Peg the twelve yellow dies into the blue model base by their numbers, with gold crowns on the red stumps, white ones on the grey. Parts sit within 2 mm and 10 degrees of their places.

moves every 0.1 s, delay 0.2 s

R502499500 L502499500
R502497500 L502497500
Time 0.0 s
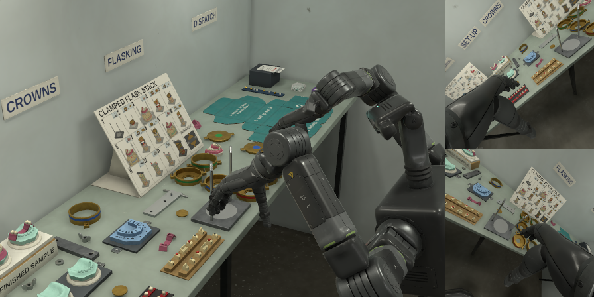C525 R546675618500600500416500555096t515488623i521606624m504606625r487607622l472604602e613646667 L511670527500600500584500445096t515512623i521394624m504394625r487393622l472396602e567674470

R503493500e499496498 L503493500e501495499
R503487499500500501500e500492498 L503487500500500501500e502489498
R503482499e502486497 L504481499e504483496
R503479499e503482496 L503478499e505477496
R503475500e504478494 L503475499e507472496
R502471500e504477493 L502472500e508468497
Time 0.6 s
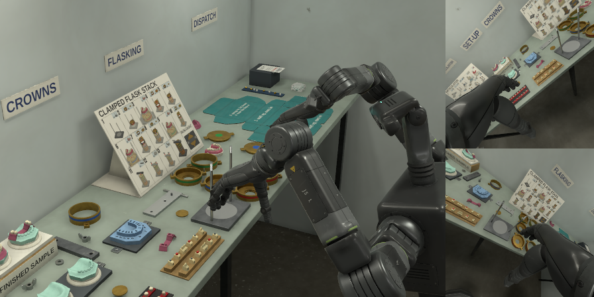C525 R547671617500600500416500555096t515488623i521606624m504606625r487607622l472604602e613643666 L511666526500600500584500445096t515512623i521394624m504394625r487393622l472396602e568670469

R501471501e504476493 L501471501e507467498
R501474501e504477494 L501473501501500501500e506470497
R501477501501500501500e505477495 L501476501e506473496
R501477500e505477494 L501476500e506472497
R501477500e504477495 L501476500e505472498
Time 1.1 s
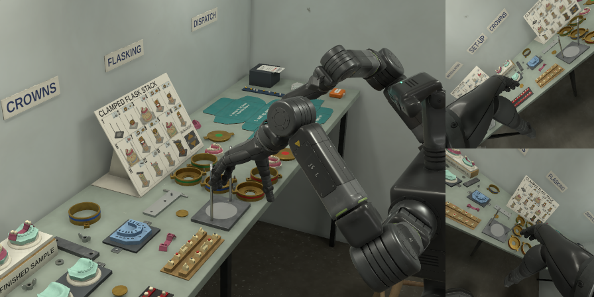C525 R548658617500600500416500555096t515488623i521606624m504606625r487607622l472604602e616632664 L512652526499600500584501445096t515512623i521394624m504394625r487393622l472396602e572654468

R501476501e504477495 L501476501e504472498
R501476501e504477495 L501476501e504472498
R501477501e504478495 L500477501e503473498
R501477501e503478495 L500476501500500500500e503472499
R500478502e503478496 L500477501e503473499
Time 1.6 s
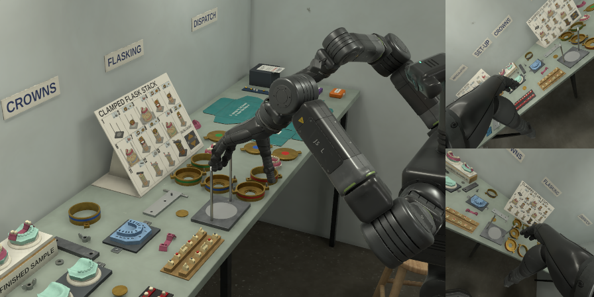C525 R548647617499600501416499555096t515488623i521606624m504606625r487607622l472604602e618621662 L512641526499600501584501445096t515512623i521394624m504394625r487393622l472396602e575640467

R500477502e503477495 L501476502e503472499
R500478502e503478496 L501477502e502474499
R501476501499500500500e502478495 L500476502e502474499
R500478501e502478496 L500477501e502475499
R500477501e501478496 L500477501e502474499
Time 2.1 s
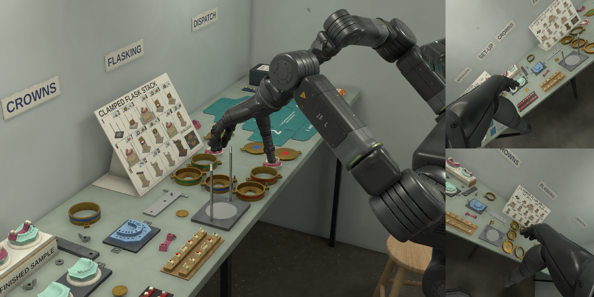C525 R547636617499600501416499555096t515488623i521606624m504606625r487607622l472604602e620610660 L512630526499600501584501445096t515512623i521394624m504394625r487393622l472396602e577626466

R500478502e501478496 L500477501499500500500e501474499
R500477502500500500500e501477496 L500477502e501474500
R500477502e501478496 L500477502e501475500
R500478502e500479496 L500477502e501477499
R501479501e500479497 L500478501e500478499
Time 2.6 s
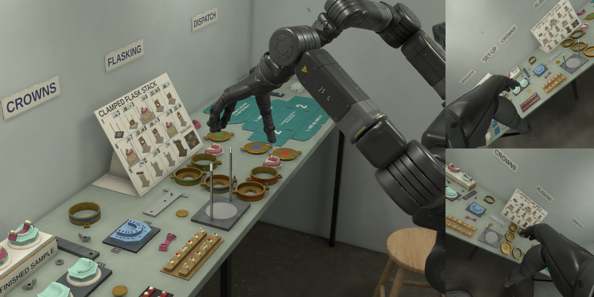C525 R547625617499600500416499555096t515488623i521606624m504606625r487607622l472604602e621599659 L512619526500600500584500445096t515512623i521394624m504394625r487393622l472396602e578613466

R500479501e500479497 L500478501e500478499
R500478501500500499500e499479497 L500478501500500499500e500477500
R500477502e499479497 L500477502e499477500
R500480502e499479499 L500479502e499480499
R501484502e499481501 L500484502e499484497
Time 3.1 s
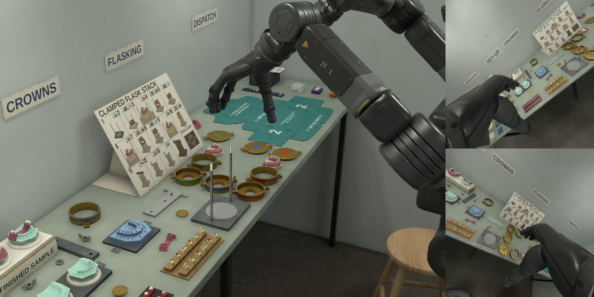C525 R547614617500600500416500555096t515488623i521606624m504606625r487607622l472604602e622589658 L511609526500600500584500445096t515512623i521394624m504394625r487393622l472396602e578601466

R501490501e499488501 L501489501e499490497
R501494501 L501494501
hold
hold
hold
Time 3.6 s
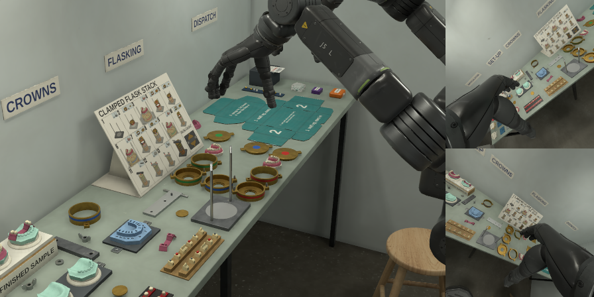C525 R547608618500600500416500555096t515488623i521606624m504606625r487607622l472604602e622581659 L511602527500600500584500445096t515512623i521394624m504394625r487393622l472396602e578593466

hold
hold
B501501500
B508504502
B518509505
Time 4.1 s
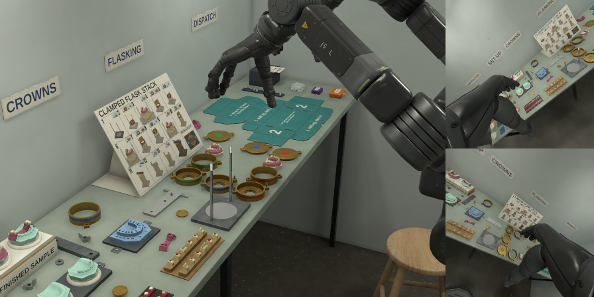C525 R547608617500600500416500555096t515488623i521606624m504606625r487607622l472604602e622581658 L511602527500600500584500445096t515512623i521394624m504394625r487393622l472396602e578593466

B531515509
B541521512
B549526514
B555529516
B560531517
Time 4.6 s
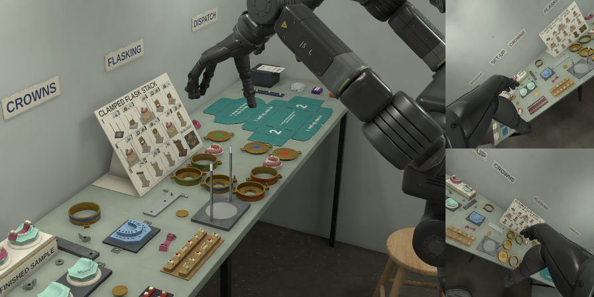C525 R531607616500600500415500553096t515488623i521606624m504606625r487607622l472604602e607581659 L498602525500600500585500447096t515512623i521394624m504394625r487393622l472396602e567593466

B560531517
B557530516
B553528515
B547525514
B537519511
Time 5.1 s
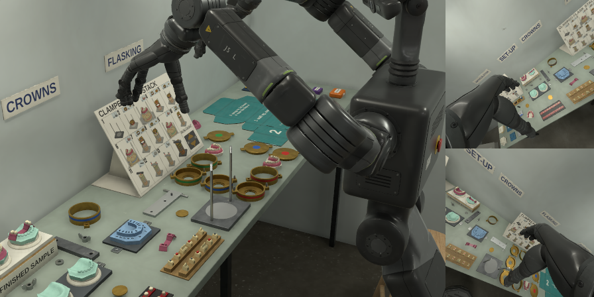C525 R494608612500600501412500547096t515488623i521606624m504606625r487607622l472604602e569581659 L466602519501600500588499452096t515512623i521394624m504394625r487393622l472396602e541593464

B527514508
B515508504
hold
hold
hold
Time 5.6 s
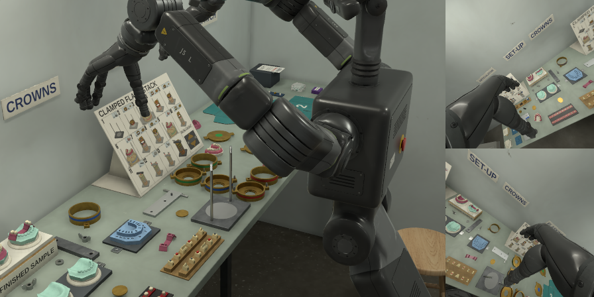C525 R476608609501600501411500545096t515488623i521606624m504606625r487607622l472604602e547581659 L451602515501600500589499455096t515512623i521394624m504394625r487393622l472396602e526593462

hold
hold
hold
hold
hold
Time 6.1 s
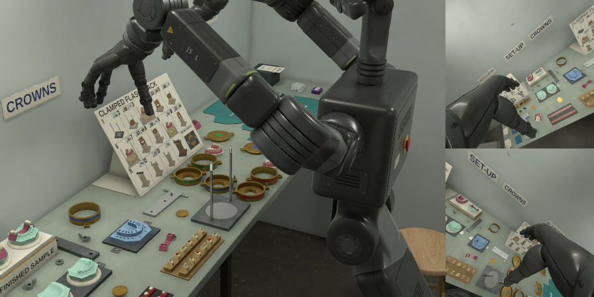C525 R477608609500600500411500545096t515488623i521606624m504606625r487607622l472604602e547581658 L452602515500600500589500455096t515512623i521394624m504394625r487393622l472396602e525593462

hold
hold
hold
hold
Li498500500m500512501r500507501l500501500
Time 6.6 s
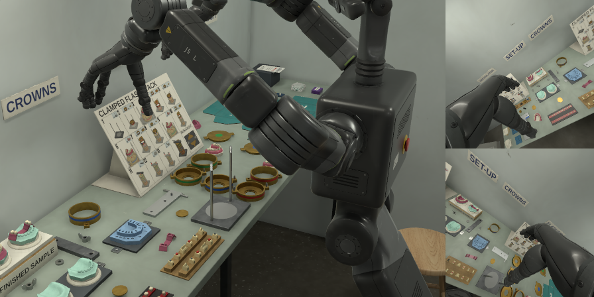C525 R477607609500600500411500545096t515488623i521606624m504606625r487607622l472604602e547581658 L452602515500600500589500455096t515512623i521394624m504394625r487393622l472396602e525593462

Li496500500m500543488r500533498l502518507
Li495500500m501559464r502562474l505549500
Lm502545454r502556453l507563475
Li498500500m502521464r503532451l505545455
Lm501505484l503517458
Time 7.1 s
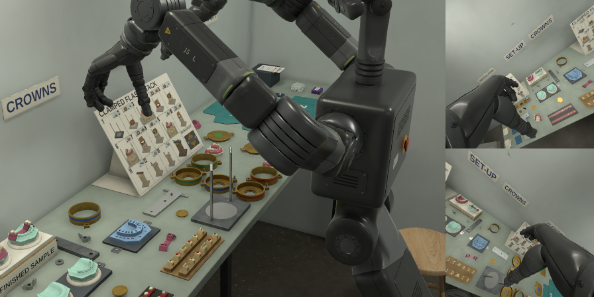C525 R477608609500600501411500545096t515488623i521606624m504606625r487607622l472604602e547581658 L452602515500600500589500455076t515512623i517395624m505446603r487443610l474430608e525593462

Lm501502493r500501490l500501479
Lm500500496l501500496
L501501502t500495501i499505501m500500497r500499496l501500497
L503505505t500490501i499511501
L506513511t500488501i500512501
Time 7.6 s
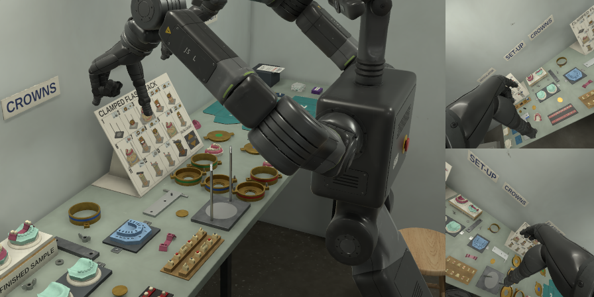C525 R477608609500600501411500545096t515488623i521606624m504606625r487607622l472604602e547581658 L452602515500600500589500455071t515512623i516395624m506456575r490460570l479462562e525593462

L510523517t500487500i500513500
L513534524t500488500i500513500
L516544530t500487500i500513500
L518551534t500486500i500513500
L519553536t500488500i500512500
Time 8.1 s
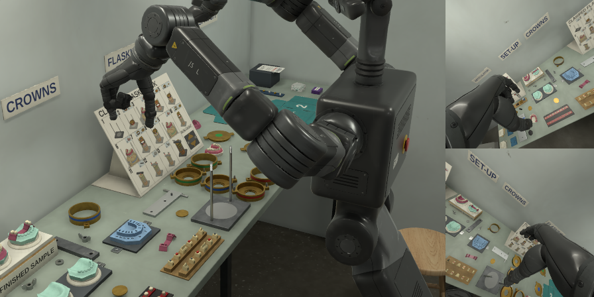C525 R477608609500600501411500545096t515488623i521606624m504606625r487607622l472604602e547581658 L456613522500600500589500455043t515494624i515415625m506456575r490460566l479461559e525598460

L519552536t500490500i500512500
L518552536t500491500i500510500
L519554537t500491500i500505500
L519554536t500501500i500501500
L519554536t500497499i500506499m500500499r500500499
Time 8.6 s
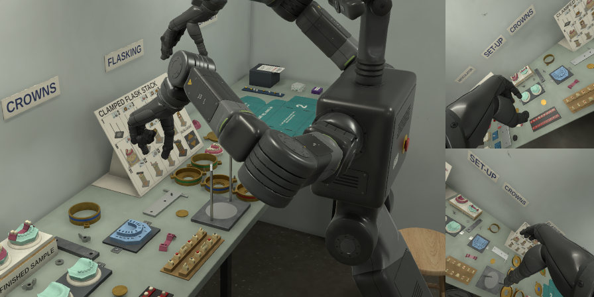C525 R477608609500600501411500545096t515488623i521606624m504606625r487607622l472604602e547581658 L465639539500600500589500455017t515477624i515432625m506457574r490460566l479461559e521606458

L518553536t500497500i500502500m500499500r501500500
L518553537t500496500i500502500m500500499
L518553537t500500501i500499500m500500501
L517553537t500499500i500501500
L515548534i500499500r499500500
